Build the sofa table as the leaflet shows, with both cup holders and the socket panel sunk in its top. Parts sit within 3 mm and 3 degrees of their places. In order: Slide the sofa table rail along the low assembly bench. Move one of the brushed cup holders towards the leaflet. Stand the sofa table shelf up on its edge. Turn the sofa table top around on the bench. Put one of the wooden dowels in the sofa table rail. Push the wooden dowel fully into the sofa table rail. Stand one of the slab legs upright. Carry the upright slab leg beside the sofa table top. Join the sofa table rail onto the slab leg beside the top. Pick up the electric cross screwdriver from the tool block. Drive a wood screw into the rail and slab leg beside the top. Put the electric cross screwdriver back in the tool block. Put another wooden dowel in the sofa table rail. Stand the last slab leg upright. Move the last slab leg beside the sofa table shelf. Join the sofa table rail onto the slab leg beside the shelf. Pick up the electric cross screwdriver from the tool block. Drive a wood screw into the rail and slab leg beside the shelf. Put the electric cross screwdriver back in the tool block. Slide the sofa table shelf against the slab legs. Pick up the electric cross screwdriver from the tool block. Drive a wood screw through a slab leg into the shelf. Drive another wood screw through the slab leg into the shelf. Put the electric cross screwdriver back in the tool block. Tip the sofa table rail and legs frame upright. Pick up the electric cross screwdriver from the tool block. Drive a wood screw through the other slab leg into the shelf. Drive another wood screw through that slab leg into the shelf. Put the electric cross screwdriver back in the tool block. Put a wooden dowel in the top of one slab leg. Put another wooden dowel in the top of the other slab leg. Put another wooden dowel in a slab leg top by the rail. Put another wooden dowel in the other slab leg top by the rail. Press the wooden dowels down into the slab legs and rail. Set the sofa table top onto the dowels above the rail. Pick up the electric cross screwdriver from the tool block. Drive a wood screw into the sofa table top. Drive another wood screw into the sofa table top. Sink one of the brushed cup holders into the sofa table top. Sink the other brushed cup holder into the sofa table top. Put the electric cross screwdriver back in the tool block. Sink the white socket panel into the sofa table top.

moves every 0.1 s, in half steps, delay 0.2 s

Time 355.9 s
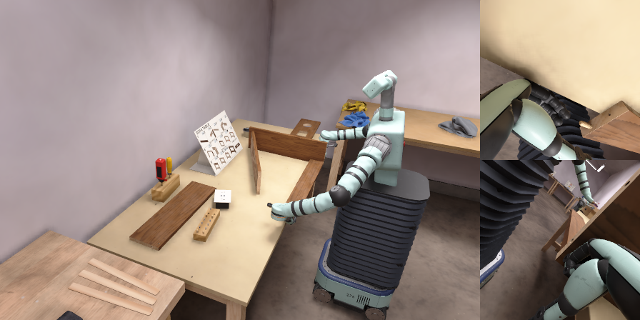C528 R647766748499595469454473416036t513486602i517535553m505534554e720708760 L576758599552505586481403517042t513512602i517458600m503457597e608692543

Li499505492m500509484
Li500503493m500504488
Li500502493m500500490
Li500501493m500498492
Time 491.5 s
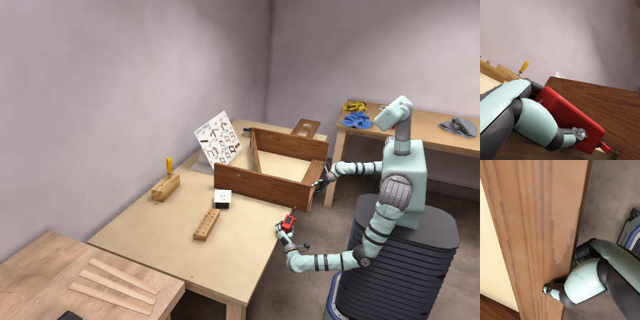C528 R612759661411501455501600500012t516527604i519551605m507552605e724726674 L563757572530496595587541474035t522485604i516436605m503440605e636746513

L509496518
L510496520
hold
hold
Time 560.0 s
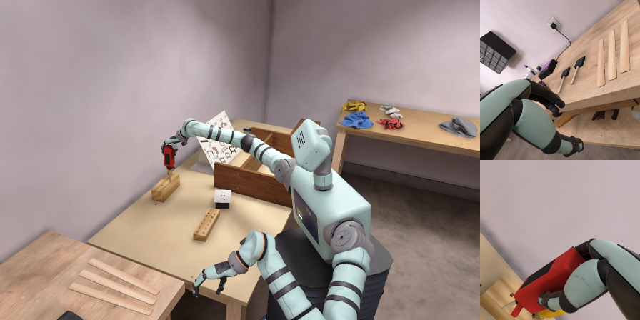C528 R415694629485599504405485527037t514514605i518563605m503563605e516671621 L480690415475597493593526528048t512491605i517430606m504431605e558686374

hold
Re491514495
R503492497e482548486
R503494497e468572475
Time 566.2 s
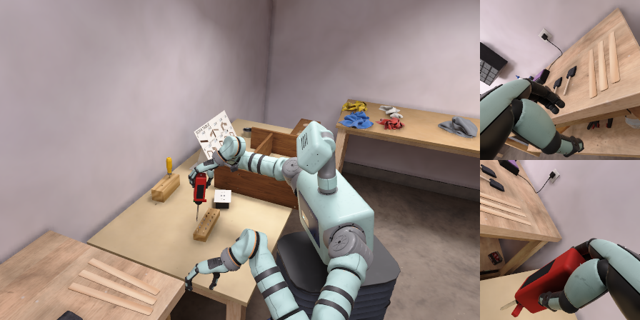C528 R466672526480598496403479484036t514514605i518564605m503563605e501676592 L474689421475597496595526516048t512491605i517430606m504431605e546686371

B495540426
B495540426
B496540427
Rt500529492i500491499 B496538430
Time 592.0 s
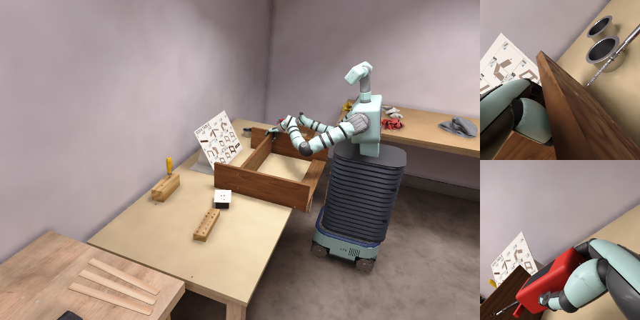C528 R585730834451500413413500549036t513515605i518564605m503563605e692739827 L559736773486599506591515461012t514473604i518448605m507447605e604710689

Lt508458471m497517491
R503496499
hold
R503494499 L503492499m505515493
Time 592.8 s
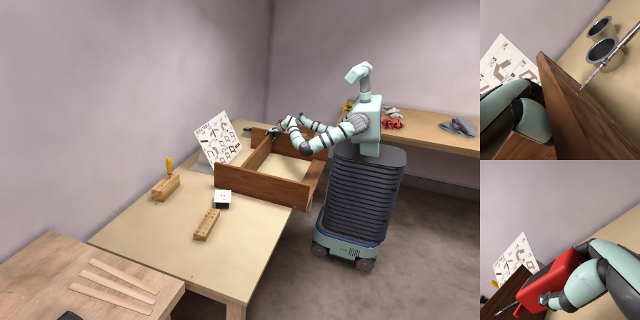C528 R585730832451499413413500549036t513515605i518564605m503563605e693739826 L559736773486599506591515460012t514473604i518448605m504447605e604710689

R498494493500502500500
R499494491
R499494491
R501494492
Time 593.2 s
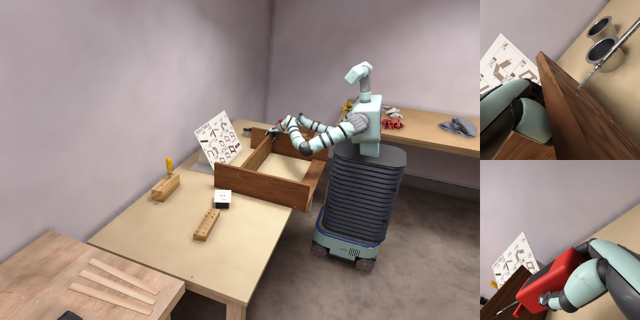C528 R584730831450499413413500550036t513515605i518564605m503563605e692739826 L559736773486599506591515460012t514473604i518448605m501448605e604710689

R502494494e498496508
R500494494e497494510 L504492499
hold
R502496494
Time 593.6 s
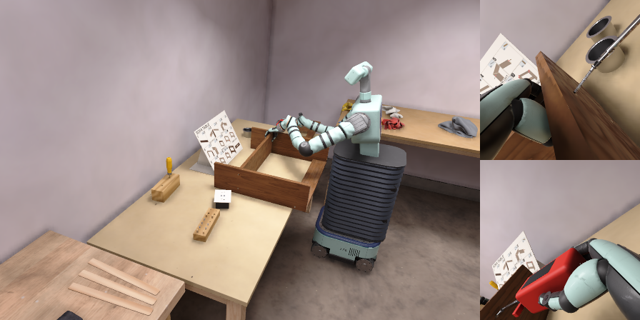C528 R583730830450499413413500550036t513515605i518564605m503563605e693739826 L559736773486599506591515460012t514473604i518448605m501448605e604710689

hold
hold
R503494497
R504494501 Lt507458472i498532481
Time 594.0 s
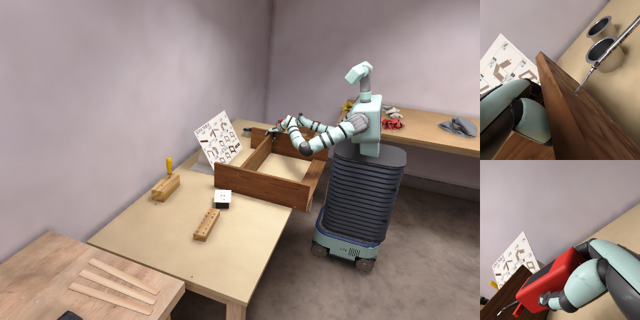C528 R583730830450499413413500550036t513515605i518564605m503563605e693739826 L559736773486599506591515460012t514473604i518448605m501448605e604710689

R506496506
R509496511
R509494511
R506494508
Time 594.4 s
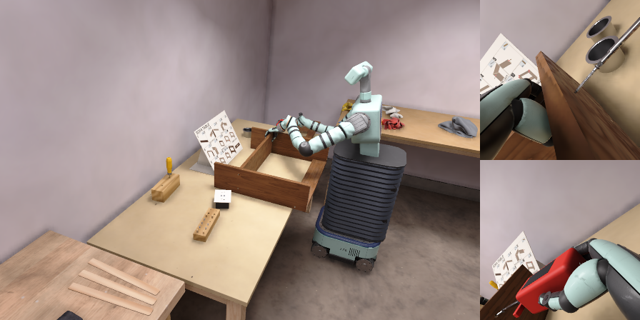C528 R584730831450499413413500550036t513515605i518564605m503563605e693739827 L559736773486599506591515460012t513473604i518448605m501448605e604710689

hold
hold
hold
R503494497
R502496494500498500500
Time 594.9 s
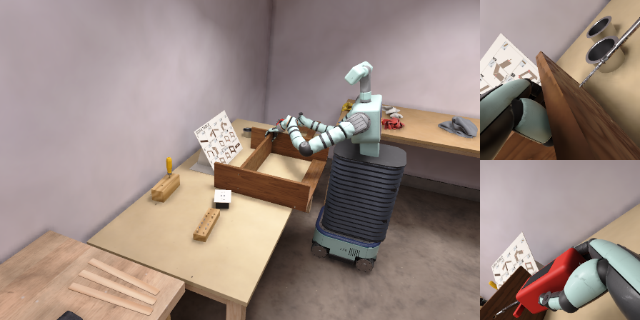C528 R584730832450499413413500550036t513515605i518564605m503563605e693739828 L559736773486599506591515460012t513473604i518448605m501448605e604710689

R502496494
R502494494
Lt506458472m503517491
hold
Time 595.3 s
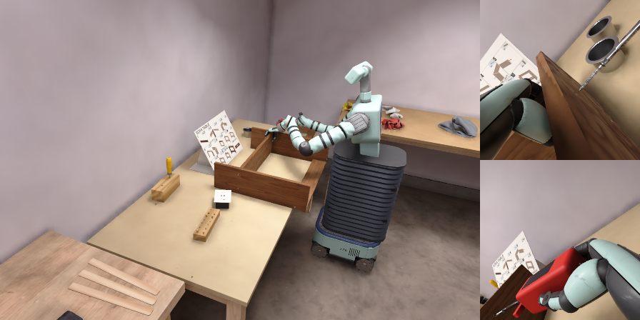C528 R584730832451499413413500549036t513515605i518564605m503563605e693739828 L559736773486599506591515460012t513473604i518448605m501448605e604710689

R503496499
Lm497516492
R503494499
hold
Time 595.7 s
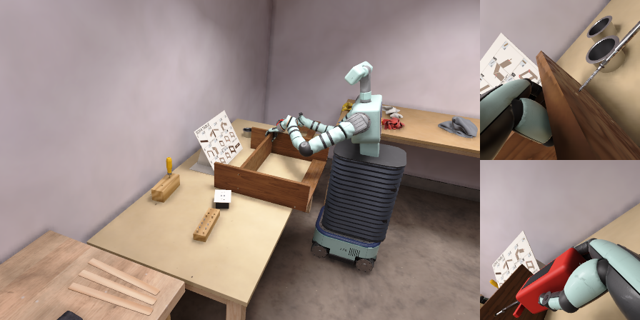C528 R584730831451499413413500549036t513515605i518564605m503563605e693739828 L559736773486599506591515461012t513473604i518448605m508448604e604710689

R501494498
hold
hold
hold
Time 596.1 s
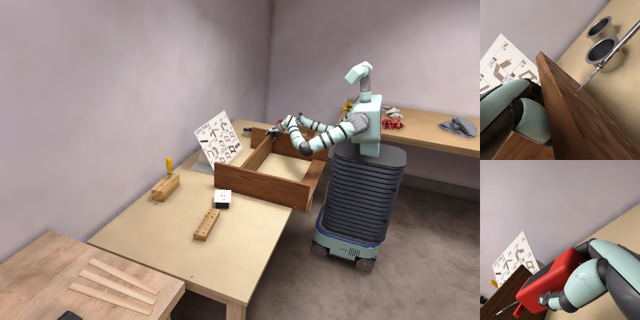C528 R584730831451499413413500549036t513515605i518564605m503563605e693739828 L559736773486599506591515461012t512473604i518448605m503448605e604710689

R503494497
R504494495
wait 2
Lt508458472m501517491
Rt501529490
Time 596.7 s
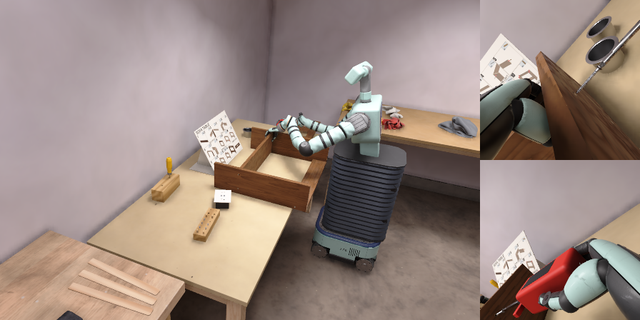C528 R584730831451499413413500549036t513515605i518564605m503563605e693739828 L559736773486599506591515461012t512473604i518448605m503448605e604710689

hold
R501494496
R499494496
R500494494 Lm505517491
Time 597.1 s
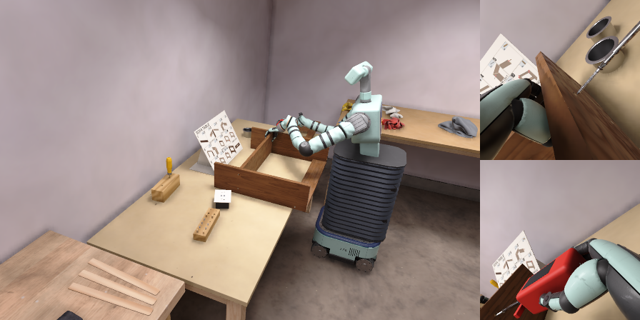C528 R584730831451499413413500549037t512515604i518564605m503564605e693739828 L559736773486599506591515460012t512473604i518449605m499448604e604710689

R501494492
R500494494
R500494494t504529491
R500494494499500502500
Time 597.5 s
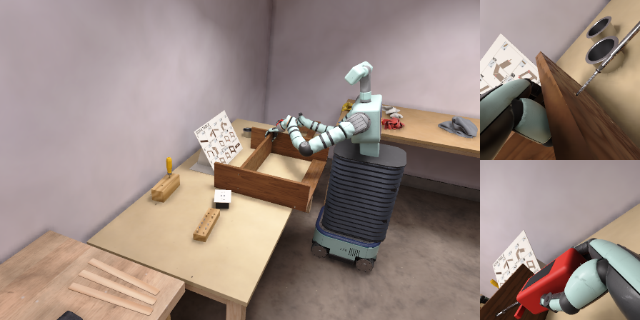C528 R583730830451499413413500549037t511515604i518564605m503564605e693739827 L559736773486599506591515460012t513473604i518449605m500448604e604710689

hold
hold
R501494496
R503496499
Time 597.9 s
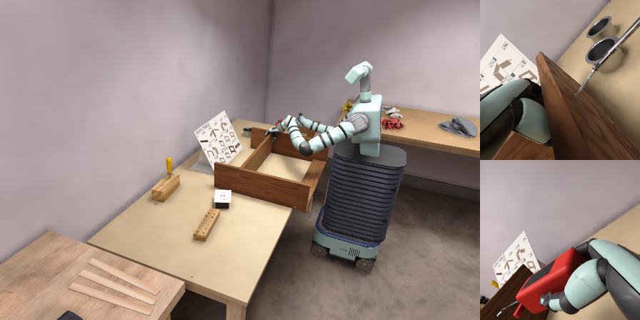C528 R583730830451499413413500549037t512515604i518564605m503564605e692739827 L559736773486599506591515460012t513473604i518449605m500448604e604710689

R505494504 Lt507458472i499532480m504518490
R506494506
R506494506
R506494506t505529491i499491499
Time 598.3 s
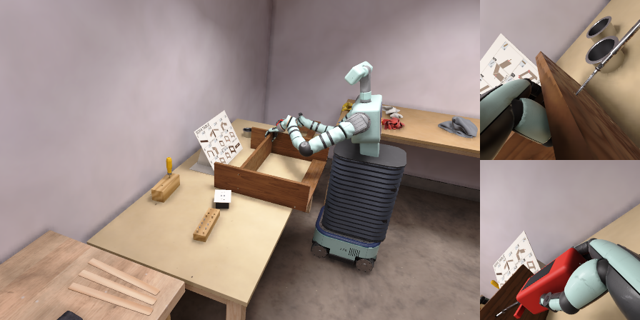C528 R584730831451499413413500549037t512515604i518564605m503564605e692739827 L559736773486599506591515460012t512473604i517449605m500448604e604710689

hold
hold
hold
R501496496
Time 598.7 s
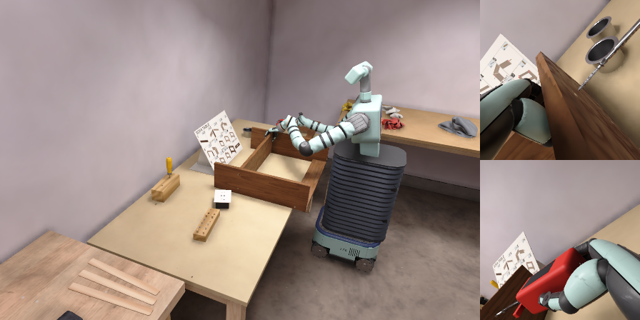C528 R584730832451499413413500549037t513515604i517564605m503563605e693739828 L559736773486599506591515460012t512473604i517449605m500448604e604710689

R502494494
R500494494
R500494494
R501494492 Lt506457472i500532481m504519489
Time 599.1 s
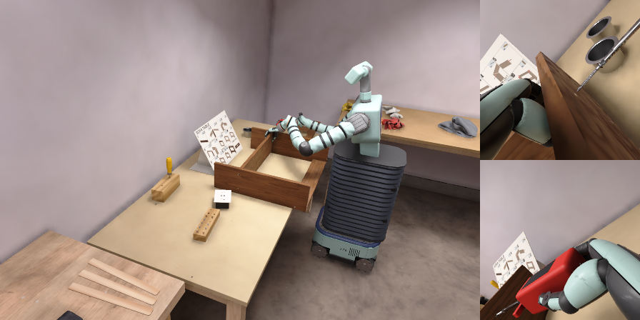C528 R584730831451499413413500549037t514514604i517564605m503563605e693739828 L559736773486599506591515460012t512473604i517449605m500448604e604710689

R501494492
R500496494 Lm503518490
Lm501516491
R503494497
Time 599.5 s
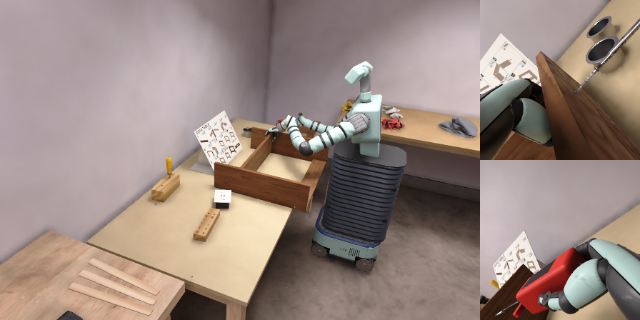C528 R583730830451499413413500549037t514514604i517564605m503563605e692739827 L559736773486599506591515461012t512473604i517449605m504448604e604710689

Rt502529491m501487496 Lm499515492
Lm496513494
hold
Lm499515492
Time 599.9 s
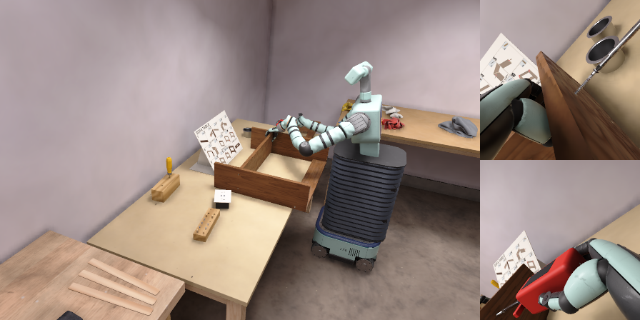C528 R583730830451499413413500549037t513515604i517564605m503563605e692739827 L559736773486599506591515461012t512473604i517449605m506448604e604710689

R501494496 Lt508458472m500516491
hold
R502494494
R500496494 Lm502517491
R500496494
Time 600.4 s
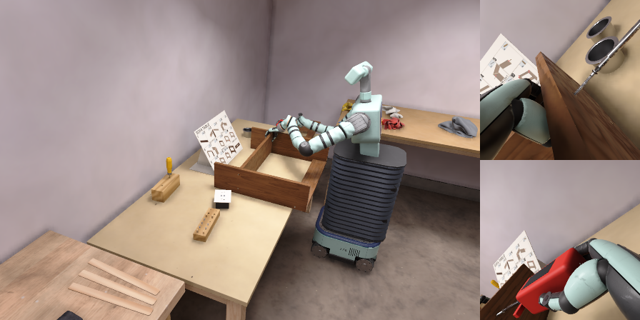C528 R583730829451499413413500549037t513515604i517564605m503563605e692739827 L559736773486599506591515461012t511473604i516449605m502448604e604710689

hold
hold
hold
R502494494
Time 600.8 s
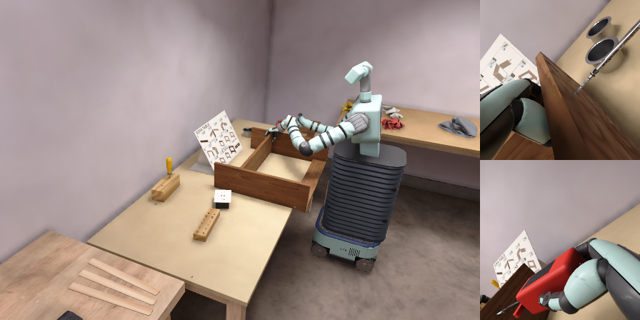C528 R583730829451499413413500549037t513515604i517564605m503563605e692739826 L559736773486599506591515460012t512473604i516449605m502448604e604710689

R501494492
R499494489
R497496489
R499496489e497498503
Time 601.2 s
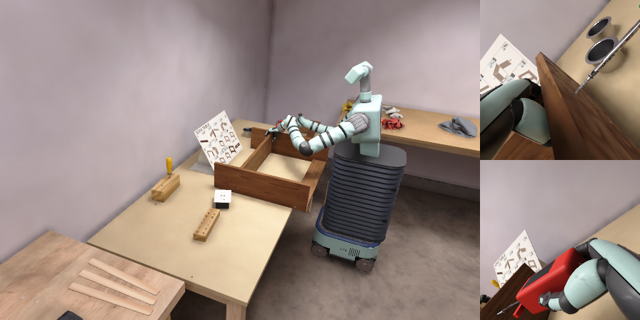C528 R583730828451499413413500549037t513515604i517564605m503563605e692739826 L559736773486599506591515460012t512473604i516449605m502448604e604710689

R501494492
R502494494
hold
hold
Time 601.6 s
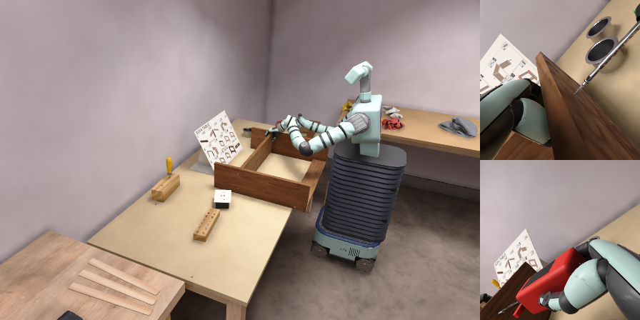C528 R582730826451499413413500549037t513515604i517564605m503563605e692739826 L559736773486599506591515460012t512473604i516449605m502448604e604710689

hold
R501494496
R500496494 L503494499
R499496491
R498494487 L504494501
R497494484
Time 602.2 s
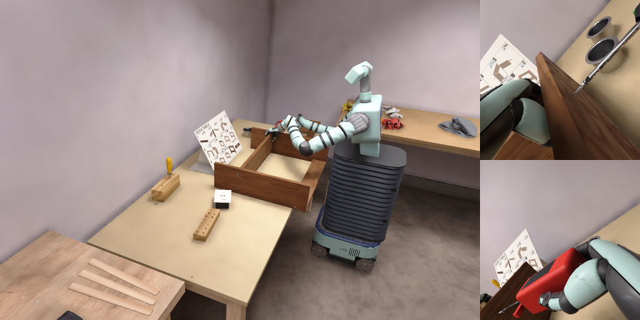C528 R582730826451499413413500549037t513515604i517564605m503563605e692739826 L559736773486599506591515460012t511473604i516449605m502448604e604710689

R497494482e496498505 L506494502
R495494482t501529491i501491499e499496510
R495496482e496496507 L505492504
hold
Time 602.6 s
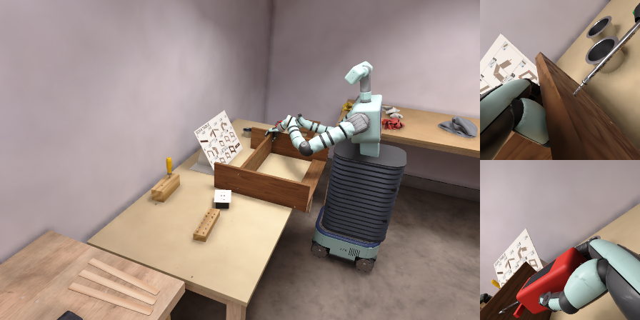C528 R582730825450499413413500550036t513515604i517564605m503563605e692739826 L559736774486599506591515461012t511473604i516449605m502448604e604710690

R499494485
hold
R499494485t508528491m500485496
hold
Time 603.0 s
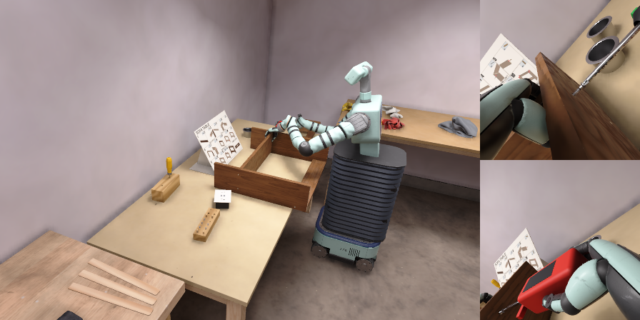C528 R581730825450499413413500550036t508515604i518564605m504565605e693739828 L559736774486599506591515461012t510474604i516449605m502448604e604710690

R497494484
Rt509528491
hold
L507494504502502501500
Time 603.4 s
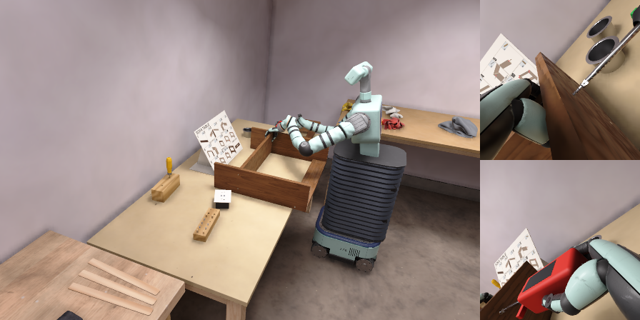C528 R581730824450499413413500550037t509515604i518564605m504565605e693739828 L559736774486599506591515461012t510474604i516449605m502448604e604710690

hold
R497496484
hold
Rt508529491i499491499 L506494502501500503500
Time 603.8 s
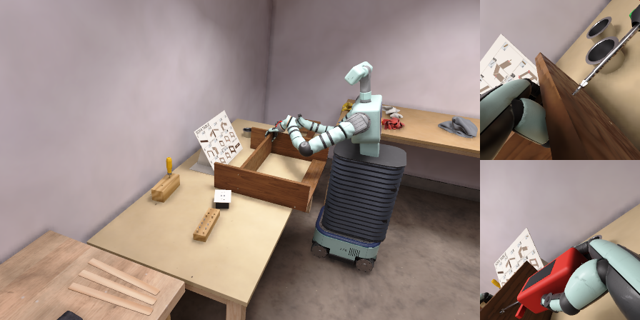C528 R581730824451499413413500549037t510515604i518564605m504564605e693739828 L559736774486599506591515460012t510474604i516449605m502448604e604710689

R497494484
hold
hold
R497494484
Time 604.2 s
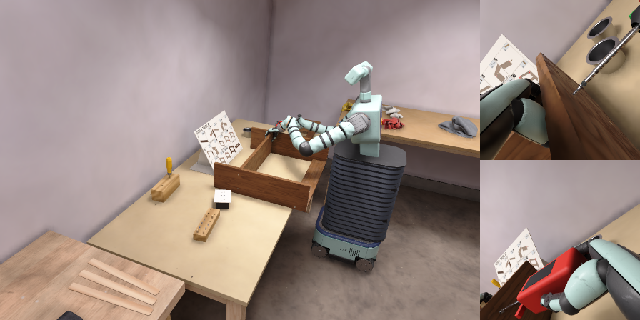C528 R581730824451499413413499549037t511515604i518564605m504564605e693739827 L559736774485599506591516461012t510474604i516449605m502448604e604710689

Rt509529491
hold
hold
R497494482
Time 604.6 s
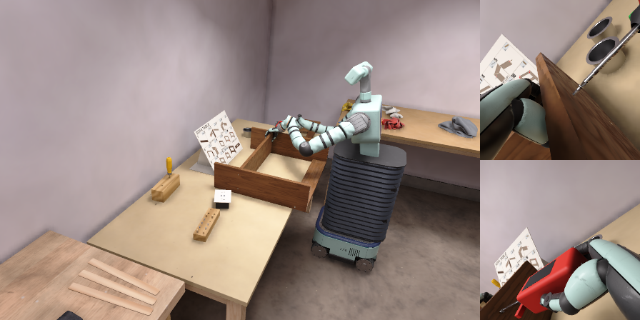C528 R581730824451499413413499549037t512515604i518564605m504564605e693739827 L559736774485599506591516461012t510474604i516449605m502448604e604710689

R496494480 L507494504501502503500
hold
Rt502528492i499487497m500488498
R495494482
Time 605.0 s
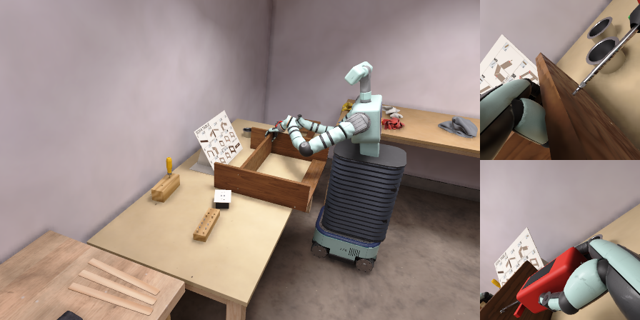C528 R581730823450499413413499550037t513515604i518564605m503564604e693739827 L559736774485599506590516461012t510474604i516449605m502448604e604710689

R495494482 Lt510457472m503517490
R495494482 L505494504501500503500
R495494482
R495494482 L508494502t511457472i501531481m505519489
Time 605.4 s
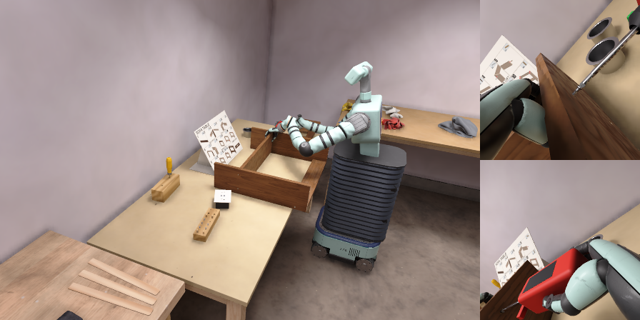C528 R581730823450499413413499550036t507515604i517563605m503565605e692739827 L559736774485599506590517460012t510474604i516449605m501448604e604710689

hold
hold
R497494482 Lm501516491
hold
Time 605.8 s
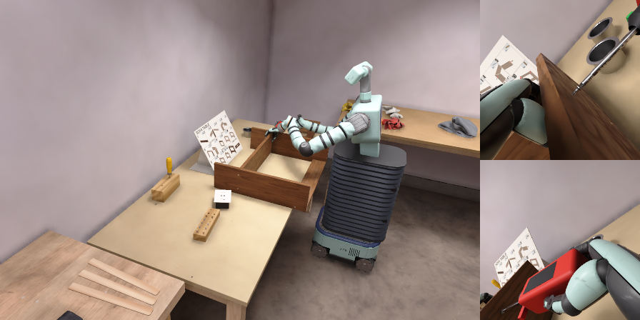C528 R580730823450499413413499550036t506515603i517563605m503565605e692739827 L559736773484599506590517461012t511474604i516449605m503448604e604710689

R495494482
Lm504518490
hold
hold
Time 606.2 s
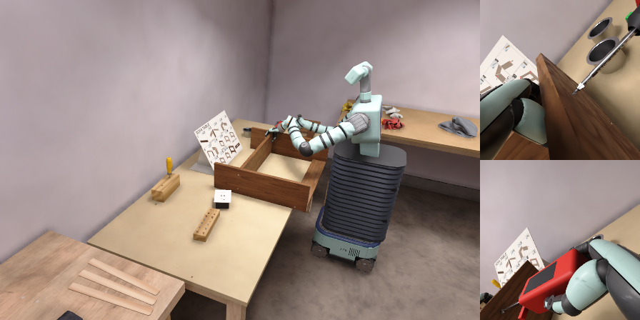C528 R580730823450499413413499550036t505515603i517563605m504565605e692739827 L559736773484599506590517461012t510474604i516449605m500449604e604710689

R497494482
hold
R497496482
R495496482
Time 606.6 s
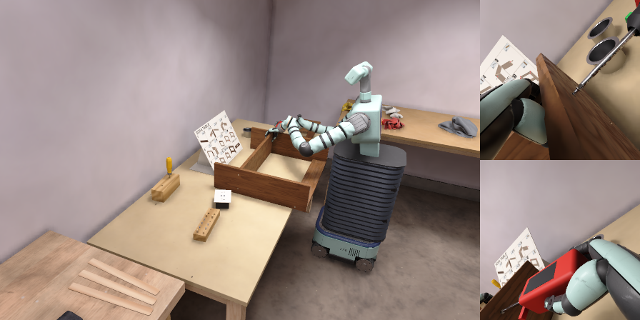C528 R580730823450499413413499550036t505515603i517563605m504565605e692739827 L559736773484599506590517461012t510474604i516449605m501449604e604710689

hold
R497494482
hold
hold
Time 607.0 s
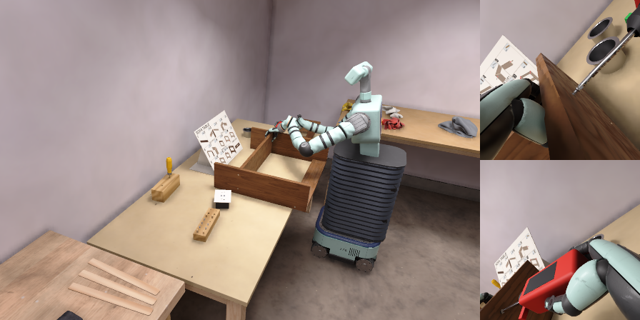C528 R580730822450499413413499550036t505515603i517562605m504565605e692739827 L559736773484599506590517461012t510474604i516449605m501449604e604710689

hold
R495494482 L507494504503500503500
R494494479
R495494477
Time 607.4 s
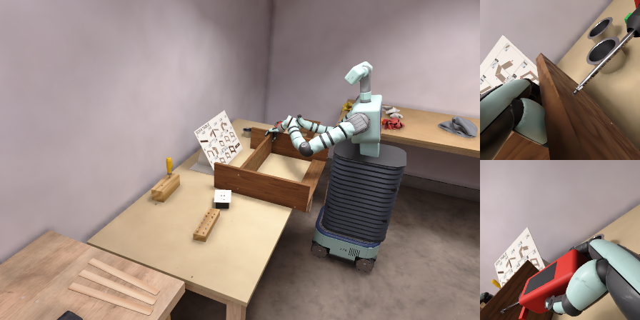C528 R580730822450499413413499550036t505515603i517562605m504565605e692739826 L559736773484599506590517461012t510474604i516449605m501449604e604710689

Rt510527493
R495494477
hold
hold
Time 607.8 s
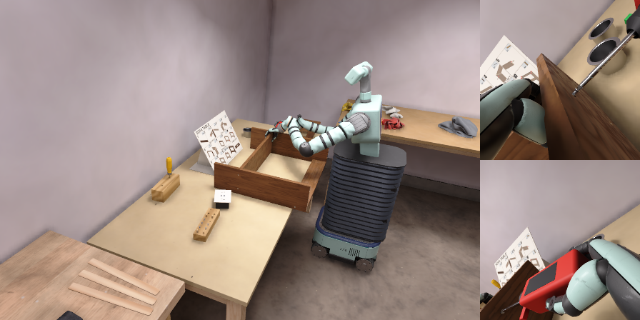C528 R580730822450499413413499550036t503516603i517562605m504566605e692739826 L559736773484598507590518461012t510474604i516449605m501448604e604711689

L506494506501502503500
hold
R496494480
hold
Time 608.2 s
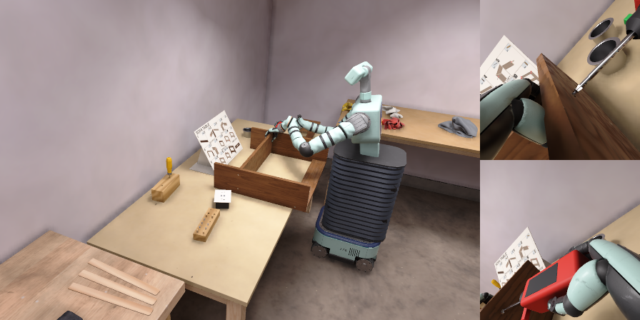C528 R580730822450499413413499550035t501516603i517562604m504566605e692739826 L559736773483598507590518461012t510474604i516449605m501448604e604711689

R496494480
hold
R496494480
hold
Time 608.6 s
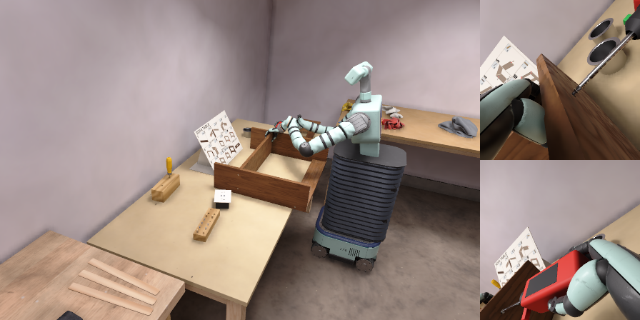C528 R580730822450499413413499550035t501516602i517562604m504566605e692739826 L559736773483598507590518461012t510474604i516449605m501448604e604711689

R496494480
L509494505t512457472
R494496479
hold
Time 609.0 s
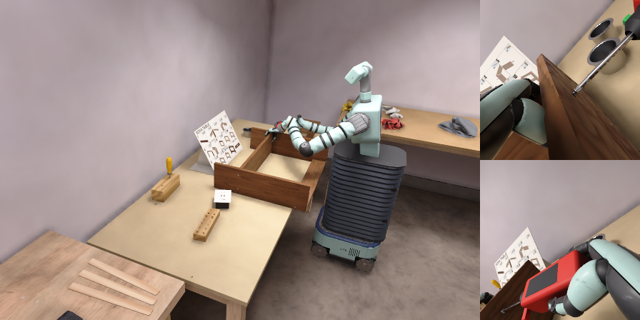C528 R580730821450499413413499550035t501516602i517562604m504566605e692739826 L559736773483598507590518461012t510474604i516449605m501448604e604711689

R497494478
hold
hold
hold
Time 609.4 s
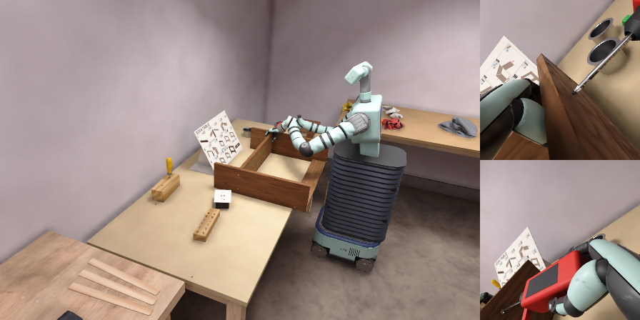C528 R579730821450499413413499550035t500516602i517562604m504566605e692739826 L559736773483598507590518461012t511474604i516449605m501448604e604711688

R495494477 L506494506503500503500
R493494475 L506494506503500505500
R493494475
R493494475 Lt509456470i500530482m503514493
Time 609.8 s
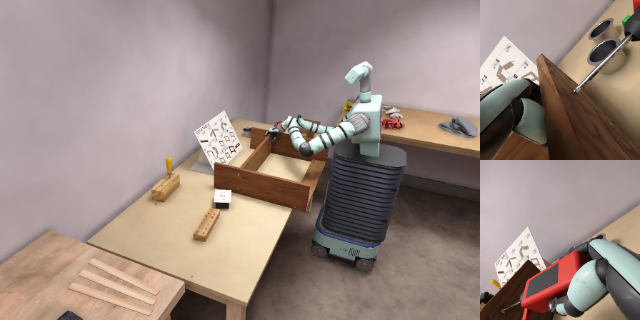C528 R579730821450499413413499550035t499516602i517562604m504566605e692739826 L559736773483598507590518461012t511474604i516449605m501448604e604711688

L508494507
hold
hold
hold
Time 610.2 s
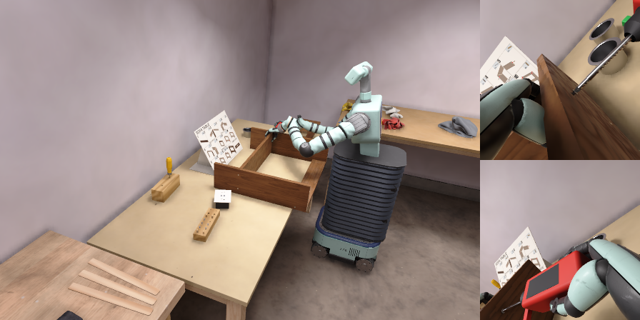C528 R579730821450499414414499550035t498517602i517561604m504566605e692739826 L559736773482598507590519461013t510474604i517449605m503448605e604711688

R493494477
hold
hold
hold
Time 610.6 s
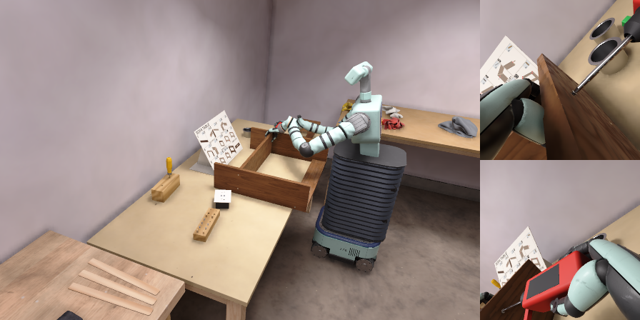C528 R579730820450499414414499550035t498517602i517561604m504566605e691739825 L559736773482598507590519461013t510474604i517449605m504448605e604711688

R495494475
hold
hold
hold
